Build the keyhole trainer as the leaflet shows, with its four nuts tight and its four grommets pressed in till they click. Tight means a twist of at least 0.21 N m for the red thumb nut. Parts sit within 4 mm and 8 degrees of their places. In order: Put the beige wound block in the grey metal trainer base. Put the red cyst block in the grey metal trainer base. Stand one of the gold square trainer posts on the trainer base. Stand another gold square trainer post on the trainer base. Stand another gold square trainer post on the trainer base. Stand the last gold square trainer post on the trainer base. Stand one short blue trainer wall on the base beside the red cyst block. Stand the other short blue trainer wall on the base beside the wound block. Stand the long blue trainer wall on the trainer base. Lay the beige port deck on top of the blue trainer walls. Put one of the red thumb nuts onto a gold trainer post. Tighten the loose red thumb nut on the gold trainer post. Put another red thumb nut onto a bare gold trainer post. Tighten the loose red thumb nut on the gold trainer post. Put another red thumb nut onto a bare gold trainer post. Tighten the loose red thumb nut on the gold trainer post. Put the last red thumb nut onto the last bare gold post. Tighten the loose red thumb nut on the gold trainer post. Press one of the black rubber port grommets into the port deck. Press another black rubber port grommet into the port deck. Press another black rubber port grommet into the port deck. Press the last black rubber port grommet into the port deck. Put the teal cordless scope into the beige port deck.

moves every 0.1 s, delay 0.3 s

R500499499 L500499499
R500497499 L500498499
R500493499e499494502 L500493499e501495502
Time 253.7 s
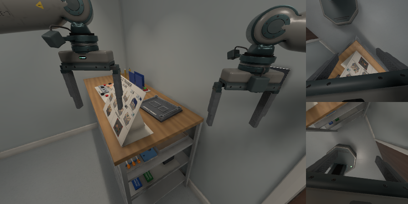C528 R564561330500600500600500494128e637508288 L456550341500600500400500506128e381497304 E503528

R500486499e499487502 L500486499e501488502
R500478499e499479502 L500478498e501480501
R499472498e499475501 L499472498e501475501
R499467498e498472501 L499467498e502472501
R499467499e499472501 L499467499e502472501
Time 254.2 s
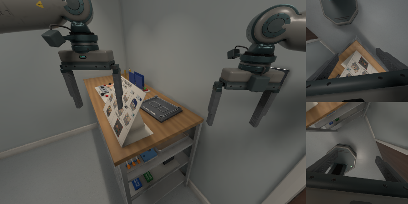C528 R564560331500600500600500494128e637507288 L456550341500600500400500506128e381496304 E503528

R500469499e499472502 L500469499e502472501
R500471499e499473502 L500471499e501473502
R500471499e499473502 L500471499e501473502
R500472499e499473502 L500472499e501473502
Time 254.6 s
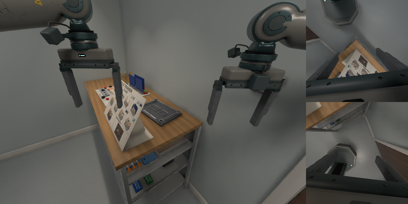C528 R564559330500600500600500494128e636506288 L456548341500600500400500506128e381495303 E503528

R500472499e499473502 L500472499e501473502
R500472499e499473502 L500472499e501473502
R499472499e499473502 L500472498e501473502
R499471499e499472501 L500471498e501473501
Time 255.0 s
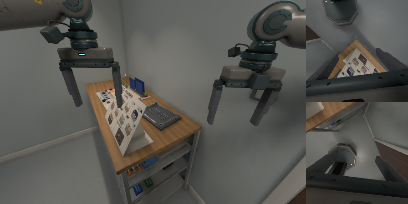C528 R564559330500600500600500494128e636506288 L456548341500600500400500506128e381495303 E503528

R499472498e499473501 L500472498e501474501
R500473498e499474501 L499473499e501474502
R500473498e500474502 L499473499e501474502
R500473499e500474502 L500474499e500474502
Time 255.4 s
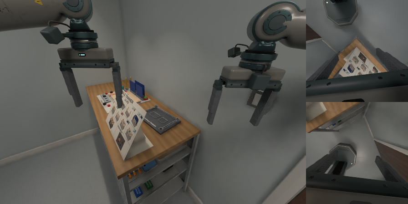C528 R564559331500600500600500494128e636506288 L456548340500600500400500506128e381495303 E503528

R500477499e500475502 L500477499e500475502
R500483499e500481502 L500483499e500481502
Le500489502
hold
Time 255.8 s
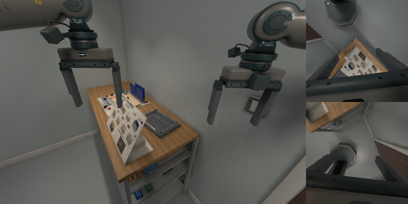C528 R564559330500600500600500494128e636506288 L456549341500600500400500506128e381495303 E503528

hold
hold
hold
hold
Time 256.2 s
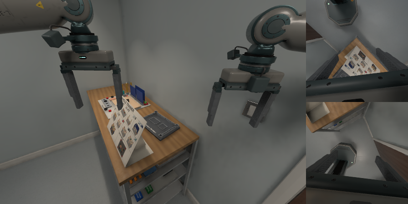C528 R564561330500600500600500494128e637508288 L456550341500600500400500506128e381497304 E503528

B500501499
B500505496
B499509493
B499513489
B499517486
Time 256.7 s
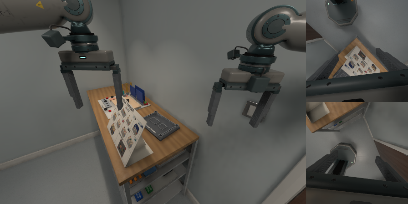C528 R564561330499600500600501494128e636508288 L456550341500600500400500506128e381497304 E503528

B498522482
B498526479
B498530476
B498534473
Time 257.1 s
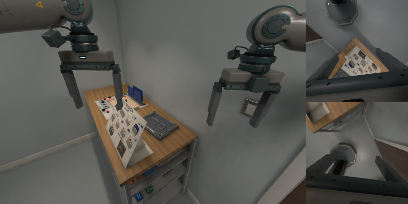C528 R564561330499600500600501494128e636508288 L456550341500600500400500506128e381497303 E503528

B497537469
B497541466
B497545464
B498548461
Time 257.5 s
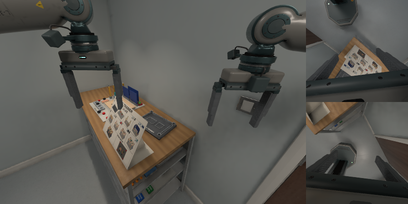C528 R564561330500600500600500494128e636508288 L456550341500600500400500506128e381497303 E503528

B498551458
B497554456
B497557454
B497560451
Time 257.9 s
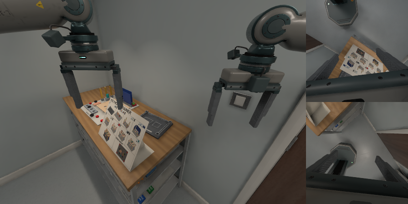C528 R564561331499600500600501494128e636508288 L456550341500600500400500506128e381497304 E503528

B497562449
B497564448
B497567446
B497569444
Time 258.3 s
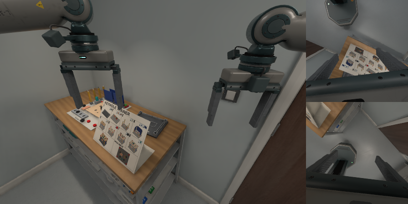C528 R564561331499600500600501494128e636508288 L456550341500600500400500506128e381497304 E503528

B498570443
B498571442
B497573440
B497574440
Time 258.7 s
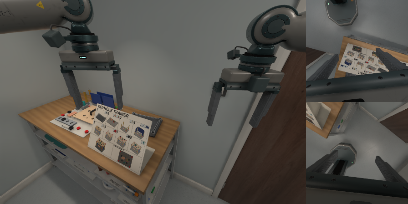C528 R564561331500600500600500494128e637508288 L456550341500600500400500506128e381497304 E503528

B497574440
B498574439
B498575438
B497575439
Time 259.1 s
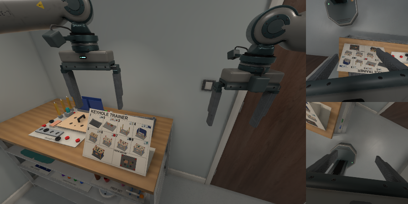C528 R564561331500600500600500494128e637508288 L456550341500600500400500506128e381497304 E503528

B497574440
B498574440
B498573440
B497572441
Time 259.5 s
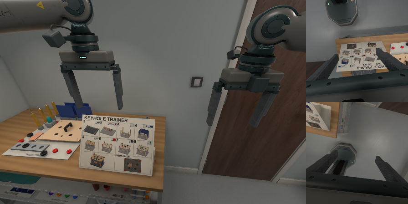C528 R564561331500600500600500494128e637508288 L456550341500600500400500506128e381497304 E503528

B497571442
B497569443
B497567445
R500499499 B497565447
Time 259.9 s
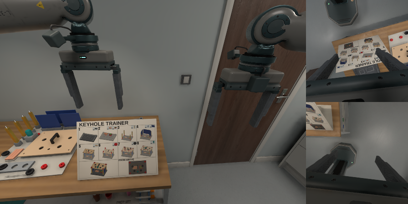C528 R564561331500600500600500494128e637508288 L456550341500600500400500506128e381497304 E503528

B497564448
B497561450
B497558453
B498555455
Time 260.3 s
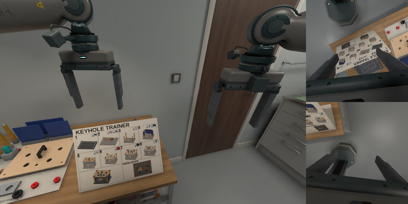C528 R564561331500600500600500494128e637508288 L456550341500600500400500506128e381497304 E503528

B498553457
B497550459
B497546462
B497543465
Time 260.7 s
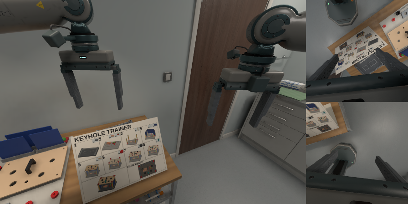C528 R564561331500600500600500494128e637508288 L456550341500600500400500506128e381497304 E503528

L501499498 B498539468
B498535471
B498531475
B498528478
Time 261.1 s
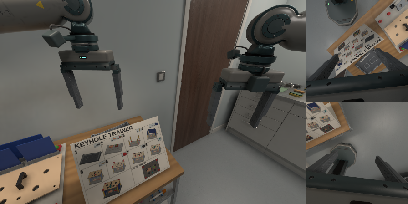C528 R564560330500600500600500494128e637508288 L456550341500600500400500506128e382497304 E503528

B498524480
B498519484
B499515488
B500511491
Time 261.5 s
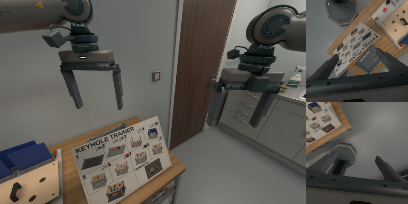C528 R564561330500600500600500494128e637508288 L456550341500600500400500506128e382497303 E503528

B500507494
hold
hold
hold
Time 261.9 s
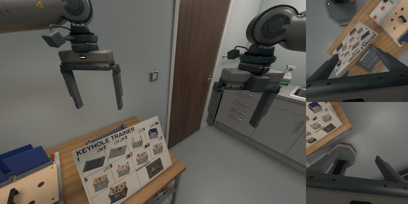C528 R564561330500600500600500494128e637508288 L456550341500600500400500506128e382497304 E503528

hold
hold
hold
E502501
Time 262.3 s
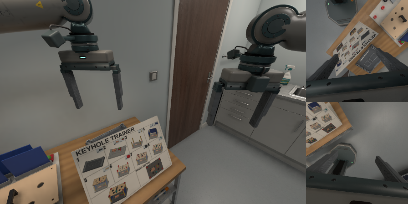C528 R564561330500600500600500494128e636508288 L456550340500600500400500506128e381497303 E503528

E518505
E547513
E581523
E608531
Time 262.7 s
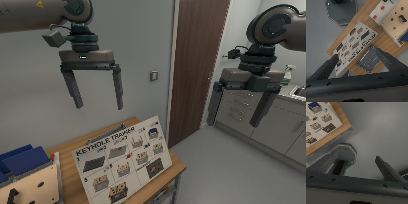C528 R566560329500600500600500493128e638508285 L458550341500600500400500507128e382497306 E504528

E622535
E618534
E597528
E563519
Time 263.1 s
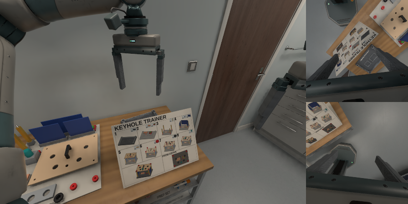C535 R600558296500600500589500454128e648505227 L505548350500600500411500546128e422495347 E527535

hold
hold
hold
hold
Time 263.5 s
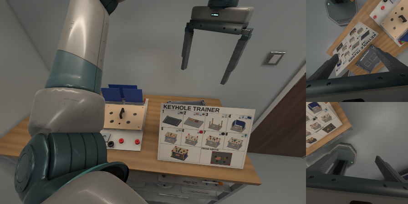C541 R615557260500600500568500427128e638504180 L544546342500600500432500573128e464493368 E547541

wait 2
L491505504500499500460
L483512510500498500500
L470522517500494500500
L459530523500489500500e459524513
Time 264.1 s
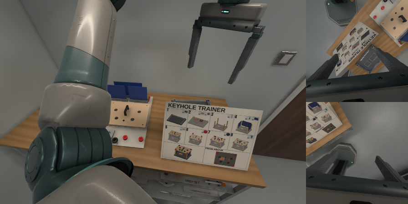C541 R616557259500600500567500426128e637504178 L546546342500600500433500574116e466493368 E547541

L451536527500481500500e449529513
L446539528500475500500e443532511
L444541527500470500500e441536509
L443541527500468500500e440539505
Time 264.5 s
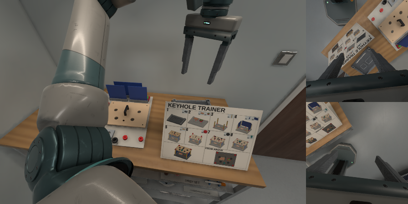C541 R616557259500600500567500426128e637504178 L535555349500600500425500566088e454500372 E547541

L442542525500467500500e440543502
L442542524500467500500e441546499
L441542523500467501500e442549496
L441542522500467501500e443552492
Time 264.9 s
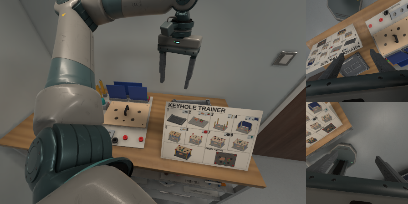C541 R616557259500600500567500426128e638504178 L517568358501600500407501537088e434512375 E547541

L441542521500467501500
L440542520501467501500
L440542519501467500500
L440543518500467501500
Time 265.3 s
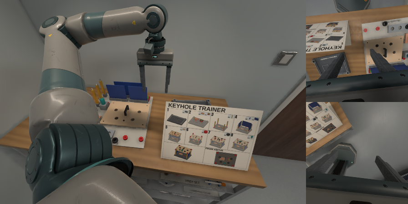C541 R616556259500600500567500426128e638504178 L499582366501600499400501501088e415529372 E547541

L439543516500467501500
L440543515500467501500
L439542515501467501500e457555459
L439542514501466501500e458544454
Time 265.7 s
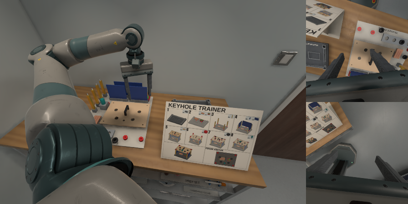C541 R616556259500600500567500426128e638504178 L480596372501600499406500465088e398550365 E547541

L438542513501466501500e458529450
L437542512501466501500e460514448
L436541511501467501500e463506448
L436540511501467501500
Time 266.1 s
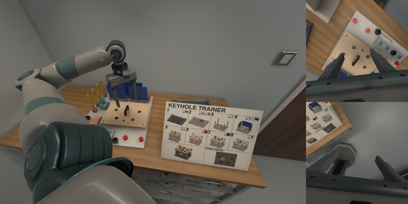C541 R616556259500600500567500426128e638504178 L461610377501600499425500433088e383567350 E547541

L436541510501467501500
L436541508501467501500e477515453
L436541507500470501500e480516455
L437541505500475500500e484516458
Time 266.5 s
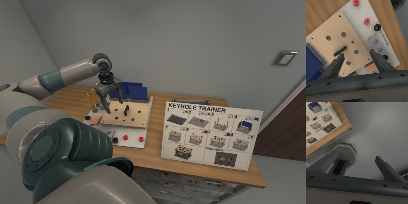C541 R616556259500600500567500426128e638504178 L441624382501600500455500411088e372570334 E547541

L438540503501482500500e486512460
L441538502501489501500e488512463
L450532500
L461525499
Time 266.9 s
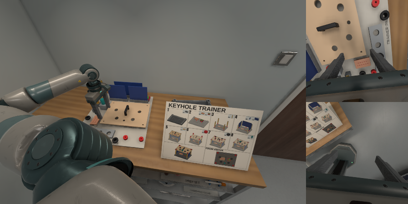C541 R616556259500600500567500426128e638504178 L421637384501600499483499401088e366575319 E547541

L476515499
hold
hold
hold
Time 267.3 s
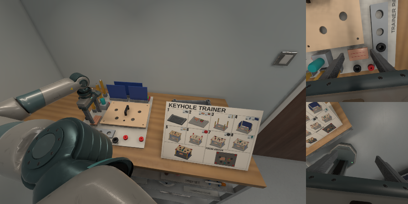C541 R616556259500600500567500426128e638504178 L407647385500600500488500401088e364577312 E547541

L499499499
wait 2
L500502497
L500505496500499500500
L500509496
L500510497
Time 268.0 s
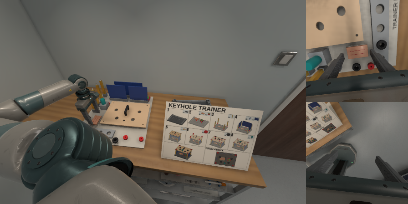C541 R616556259500600500567500426128e638504178 L406647385500600500488500401088e363577311 E547541

L500511498e501506499
L500511498
L500508499
L500506499
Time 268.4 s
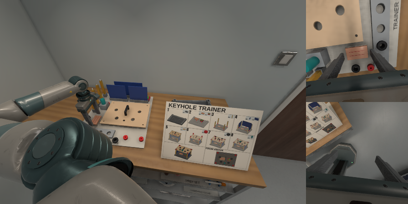C541 R616556259500600500567500426128e638504178 L406650384500600500488500401088e363577311 E547541

hold
hold
hold
L500499499501500500460
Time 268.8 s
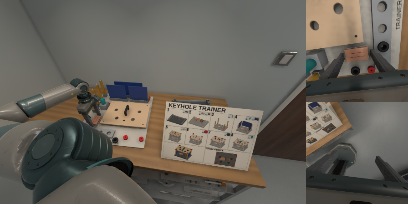C541 R616556259500600500567500426128e638504178 L406653384500600500488500401088e364579311 E547541

L500499499500500500460
L500499499500500500460
L500499499500500500490
L500499499500500500490
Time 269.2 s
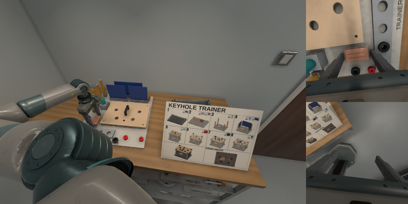C541 R616556259500600500567500426128e638504178 L406654384500600500488500401079e364579310 E547541

L500499499500500500490
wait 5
L499498498
hold
L500498497
hold
L500498498
hold
hold
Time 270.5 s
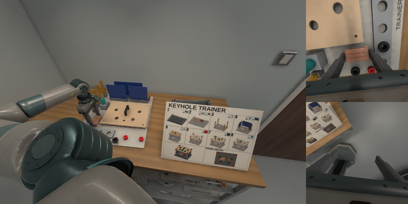C541 R616556259500600500567500426128e638504178 L406654384500600500488500401079e364578310 E547541

L500488499
L503478499e499497500
L513466501501502500500e501494508
L526461503500505500500e504493518
L542462505500510500500
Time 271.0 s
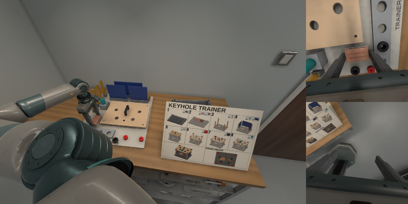C541 R616556259500600500567500426128e638504178 L406651384500600500488500401079e363578310 E547541

L555468507500515500500
L564476509500519500500e517485549
L568482509500521500500e522485554
L571487509500521499500e527484557
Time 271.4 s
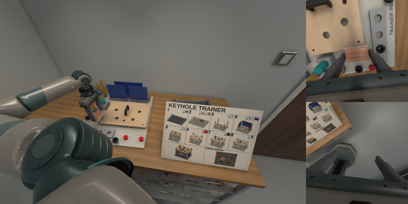C541 R616556259500600500567500426128e638504178 L417640386500600500480500402079e365575318 E547541

L571490510500522499500e530480558
L572493509500522499500e535477559
L572495509500522499500e541475560
L572497510500522499500e545472559
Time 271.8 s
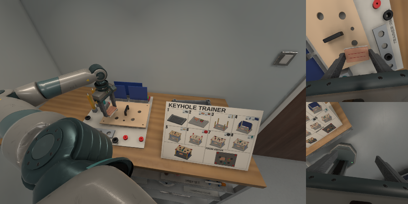C541 R616556259500600500567500426128e638504178 L439635389500600500458500409079e373569335 E547541

L572499510500522499500e549471557
L572500510500522499500
L572501509500522500500
L572501509500522500500
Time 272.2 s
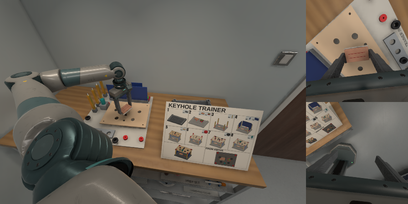C541 R616556259500600500567500426128e638504178 L462634392500600500437500423079e386561354 E547541

L572502509501522499500
L572503510501522499500e569475540
L572503510501522499500
L572504510500522499500
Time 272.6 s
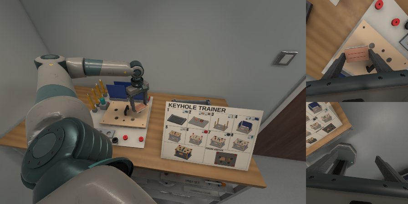C541 R616556259500600500567500426128e638504178 L485635396499600500420499440079e406552370 E547541

L572505509500522499500
L572505510500522499500
L572506510501522499500e575492518
L572506510501522499500
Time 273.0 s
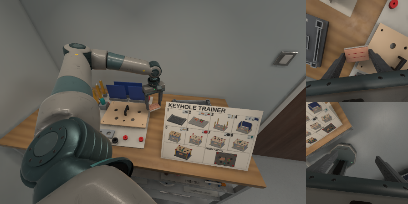C541 R616557259500600500567500426128e638504178 L508637399500600500408499462079e428546381 E547541

L572507510501522499500
L572507509501520499500
L571509509501517499500
L568510509501512500500
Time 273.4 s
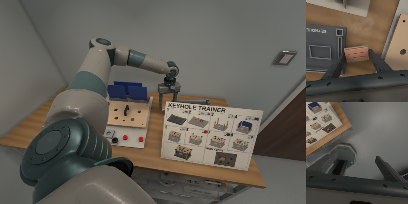C541 R616556259500600500567500426128e637504177 L531639403500600500401500485079e452544386 E547541

L564510509
L553511507
L540511505501501499500
L523508503
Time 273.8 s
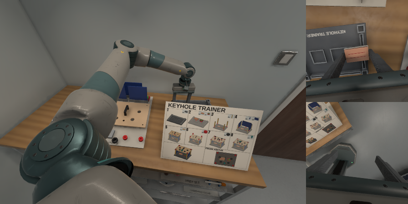C541 R616556259500600500567500426128e637503177 L553643406499600500400499501079e475547386 E547541

L510504501
hold
hold
hold
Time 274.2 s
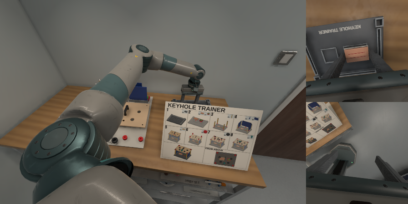C541 R616556259500600500567500426128e637503177 L563646407500600500400500502079e485550384 E547541

hold
L500501499500501500500
L500503499499501500500
L500505499e507502498
L499507499
